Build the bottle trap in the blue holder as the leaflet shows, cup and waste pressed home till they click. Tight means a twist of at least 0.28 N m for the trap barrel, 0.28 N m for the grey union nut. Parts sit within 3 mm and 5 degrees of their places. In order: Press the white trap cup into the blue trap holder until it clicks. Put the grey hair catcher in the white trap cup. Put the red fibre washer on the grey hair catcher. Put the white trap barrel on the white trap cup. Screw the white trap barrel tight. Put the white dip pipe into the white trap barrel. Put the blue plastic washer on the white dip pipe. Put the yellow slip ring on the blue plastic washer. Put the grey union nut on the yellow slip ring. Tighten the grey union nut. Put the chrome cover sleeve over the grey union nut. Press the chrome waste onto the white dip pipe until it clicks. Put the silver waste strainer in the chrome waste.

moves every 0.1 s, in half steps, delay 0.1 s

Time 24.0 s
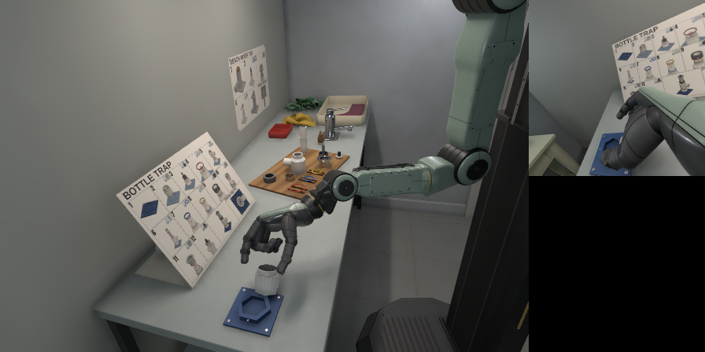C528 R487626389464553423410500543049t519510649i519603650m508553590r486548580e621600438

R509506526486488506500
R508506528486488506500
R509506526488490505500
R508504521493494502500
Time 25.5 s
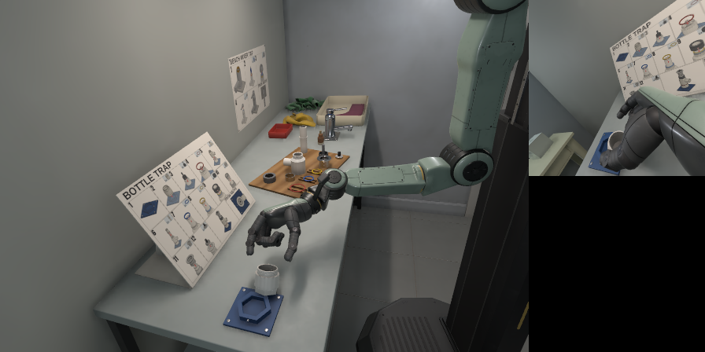C528 R490628398472539413405500531050t519509649i519604650m508553590r486548580e621600437

R493534481495504503500
R492536479496504501500
R496534486
R499530496
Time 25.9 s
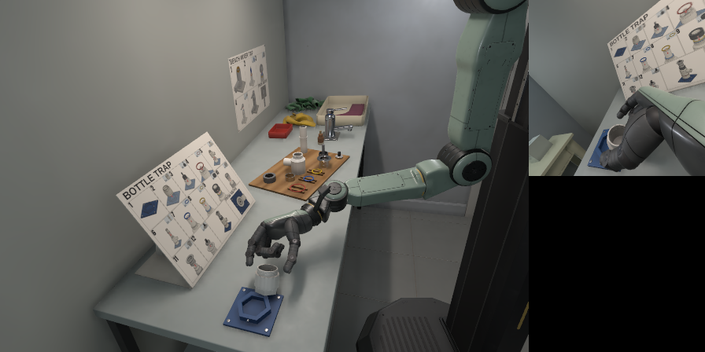C528 R489634394469536412406500533050t519509649i519604650m508553590r486548580e620600437

R502524501
R501516503
R499508502
R500504500
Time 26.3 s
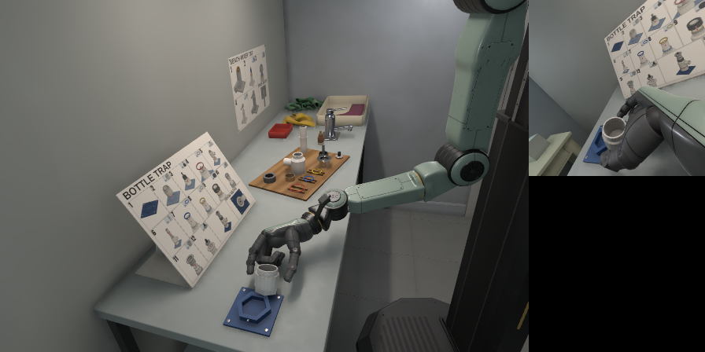C528 R489640393469536412406500534050t519509649i519604650m508553590r486548580e619600437

hold
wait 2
R501502498t500504500i500498500
Rt500506500i500496500
hold
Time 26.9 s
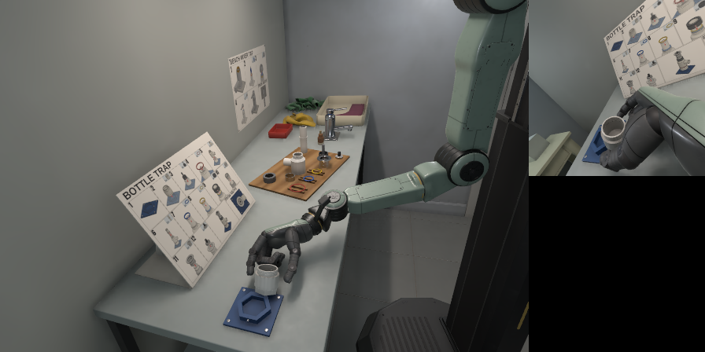C528 R489640393469536412406500534049t519509649i519603650m508553590r486548580e619600437

Rt500504500i500496500
Rt500504500i500496500
Ri500496500
Rt500504500i500495500
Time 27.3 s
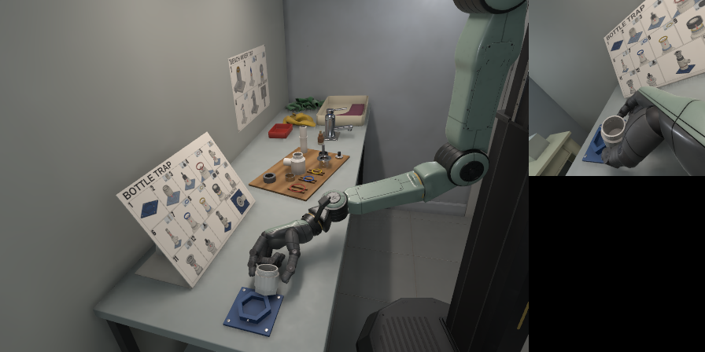C528 R489641393469536412406500534040t519516649i519598650m508553590r486548580e619600437

Rt500504500i500495500
Rt500504500i500495500
Rt500505499i500494499m500500499r500500499
Rt501514498i502485498m500500496r500500497
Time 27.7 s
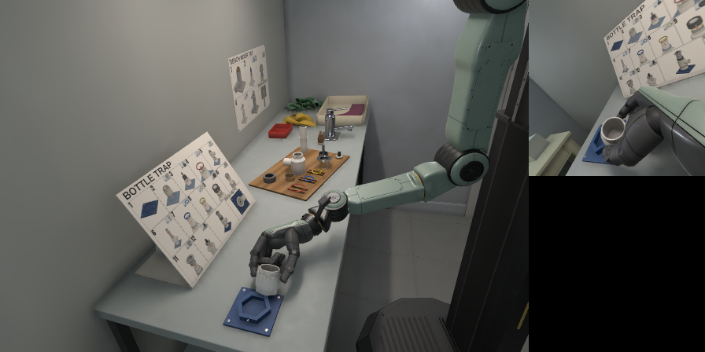C528 R489640393469536412406500534035t519519649i519593650m508553590r486548580e619600437

Rt502524495i503476495r500500496
Rt502525495i503476495m500500496r500500496
R502500501t502527495i503474495m500500496r500500497
Rt502526495m500500496r500500497
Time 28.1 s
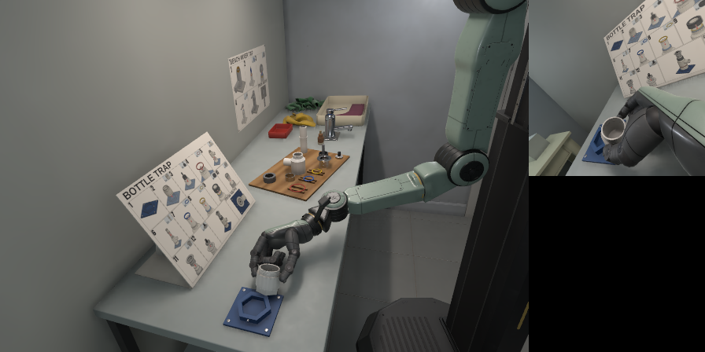C528 R489641393469536412406500534033t520521648i519592650m508553585r486548575e619600437

Rm500500496r500501497
R499488497m500500496r500501497
R497470495i504474494m500500496r500501497
R493470489503504499500
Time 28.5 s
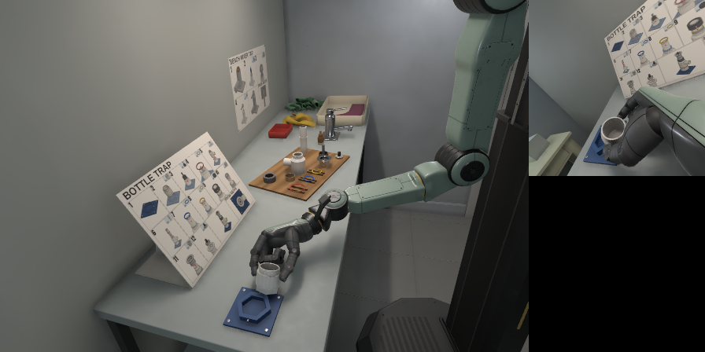C528 R489639393469536412406500534033t520521649i519592650m508553579r486549571e619600437

R491482482505510497500m500501497r500501497
R492488479508514496500
R495492484508514496500
R497494491507512498500r500502499
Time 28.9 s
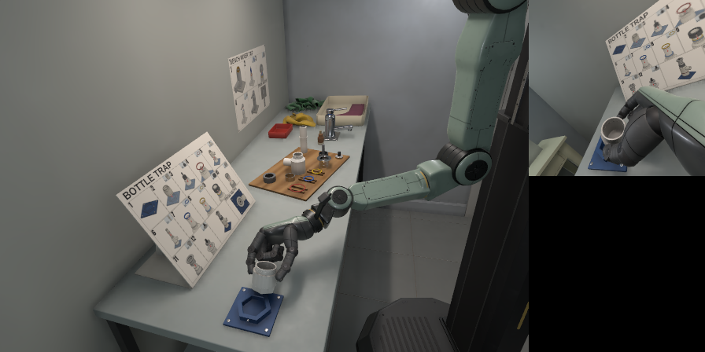C528 R487635389463541417409501541033t520520649i519591650m508554576r486550568e620600437

R498496493505510497500
R498496493506510495500
R498494493506512495500
R499496491506512495500
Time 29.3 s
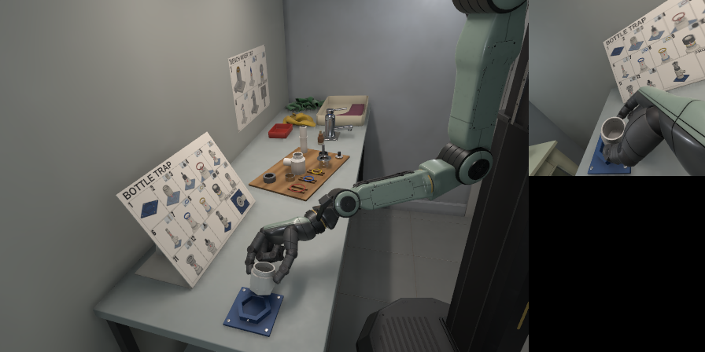C528 R486634388457546422413501548033t520520649i519591650m508554576r486552567e621600438

R498498493506512495500
R498498493508512494500
R498496493508514494500
R497496491507516492500
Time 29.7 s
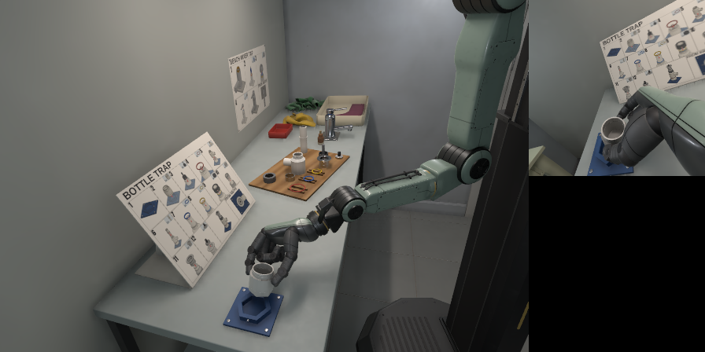C528 R486634387452551429418502557033t520520649i519591650m508554576r486552567e621600439

R495496488509520490500
R494494486512524489500
R493494483511528487500
R493494483509528484500
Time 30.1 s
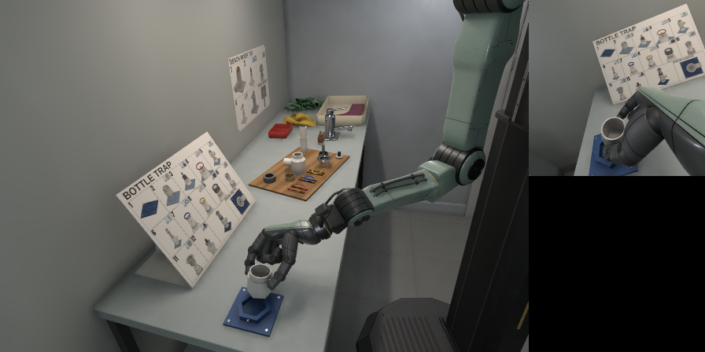C528 R485633385446560441429503570033t520520649i520591650m508554576r486552567e617600438

R493494483509528484500
R491496482509528484500
R491498481507524483500
R490500478504518487500
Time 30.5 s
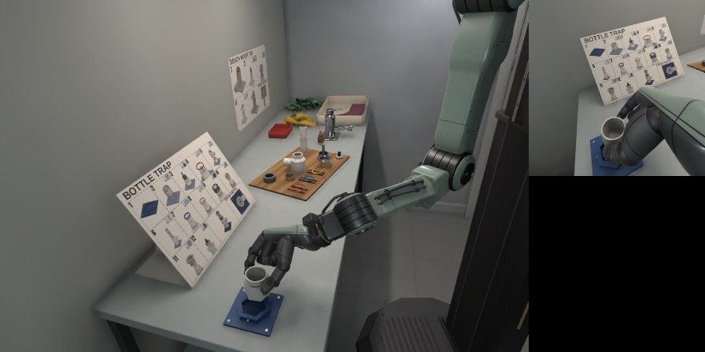C528 R483632382442569458446506584033t520520649i520591650m508554576r486552567e607599431

R488506477502508492500
R489510482
R495510490
R499508497
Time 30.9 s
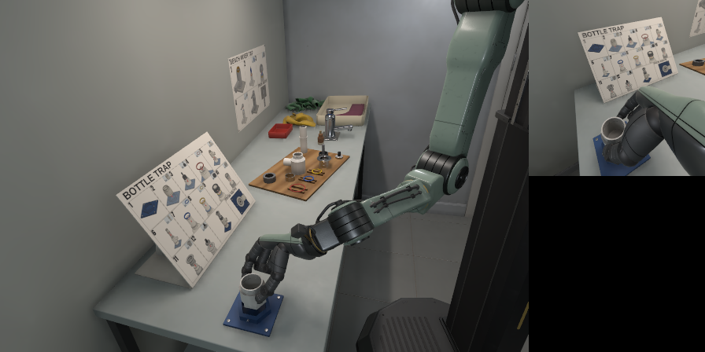C528 R480634377443573463451507587033t520520649i520591650m508554576r486552567e600598425

hold
hold
hold
R501506498500504500500
R499512497500508500500
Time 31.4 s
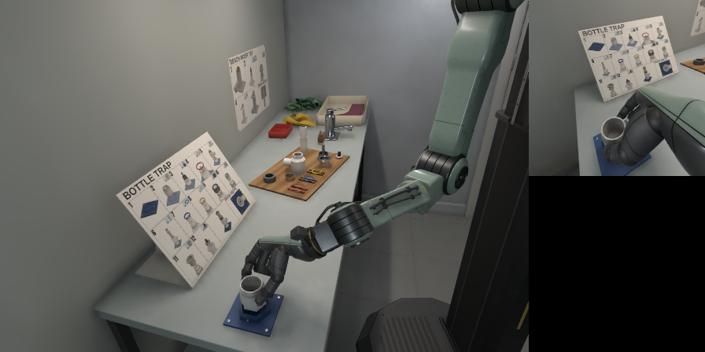C528 R480635377443573463452507587033t520520649i520591650m508554576r486552567e600598425

R499514497
R501512498500502500500
R500510500
R500508500
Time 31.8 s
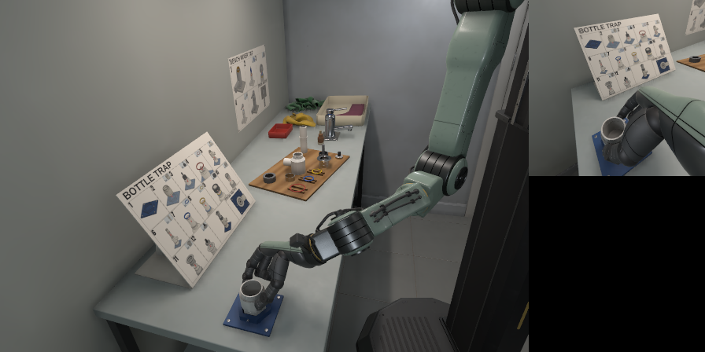C528 R480638377441573465455506589033t520520649i520591650m508554576r486552567e599598424

R502508501
R502508501
hold
hold
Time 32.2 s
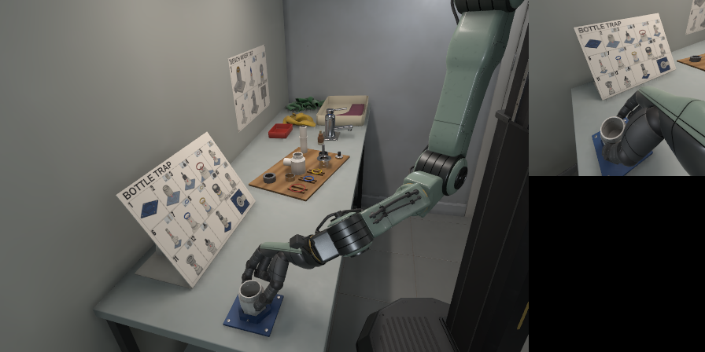C528 R480638377441573464454506589033t521520649i520591650m508554576r486552567e599598424

Rt499527494
hold
hold
R502502501
R502500501
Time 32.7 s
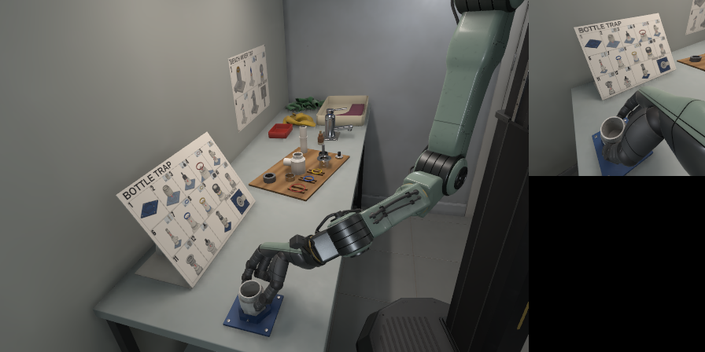C528 R480638377441573464454506589033t521520649i520591650m508554576r486552567e599598424

R502496501
R502492501
R500492500
R500492500
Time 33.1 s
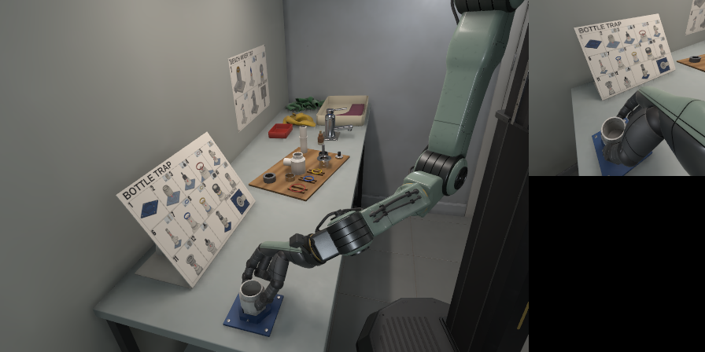C528 R480637377441573465455507589033t519521648i520591650m508554576r486552567e599598424

R500494500
R500496500
hold
hold
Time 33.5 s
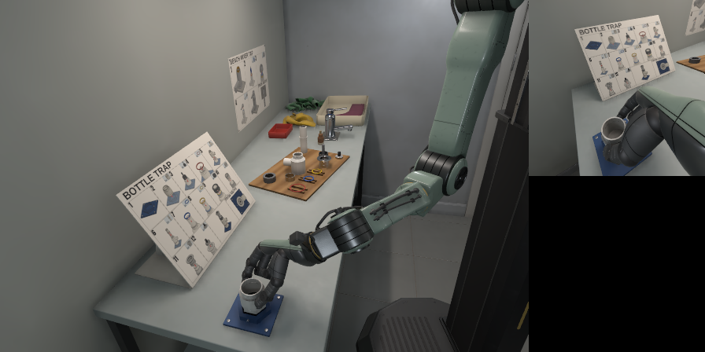C528 R480636377441573465454507589033t519521648i520591650m508554576r486552567e599598424

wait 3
R500502500
R499506502497500501500
R499508502
R500508500
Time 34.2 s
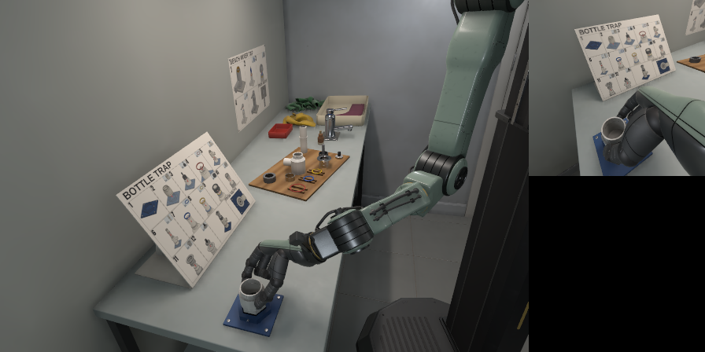C528 R480637377441572464455507589033t519521648i520591650m508554576r486552567e599598424

R500506500t502526495
R500506500
R500504500
R500502500
